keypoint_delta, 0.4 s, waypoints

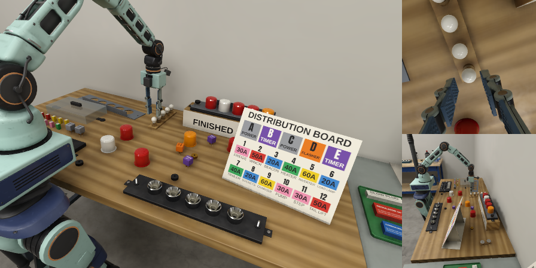R -183 471 1020, -1 100 -1, 90 0 -43, 38. Base. Camera 558, 4 49 87, 100 -8 0

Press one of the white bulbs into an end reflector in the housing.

R500533500 B500500500
